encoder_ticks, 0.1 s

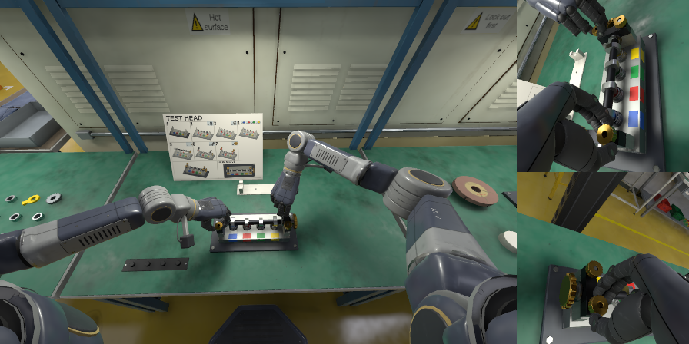R joints 23 71 -89 59 106 -98 -117, 452 -104 123, 0 0 -100, -90 44 0, 18, tips 14 31 124, 24 65 125, 6 63 124, -10 40 63, -21 39 57. L joints 64 73 -113 112 69 -41 -7, 392 125 122, 0 1 -100, -50 86 1, 19, tips 15 -29 124, 24 -63 125, 6 -63 125, -10 -43 56, -22 -42 51. Torso joints 653. Base. Camera 113 0 711, 66 -1 -76, -2 -100 0
2307,2854,1030,2721,3253,939,722,18,14,31,124,24,65,125,6,63,124,-10,40,63,-21,39,57,2778,2875,767,3327,2832,1586,1963,19,15,-29,124,24,-63,125,6,-63,125,-10,-43,56,-22,-42,51,653,0,0,2048

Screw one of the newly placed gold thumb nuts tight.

2425,2819,1042,2833,3249,1075,972,3,18,56,114,22,53,121,6,52,120,-10,40,60,-20,40,55,2736,2901,796,3242,3107,1541,1585,4,15,-44,119,22,-54,122,6,-57,123,-10,-43,56,-21,-41,52,652,0,0,2048
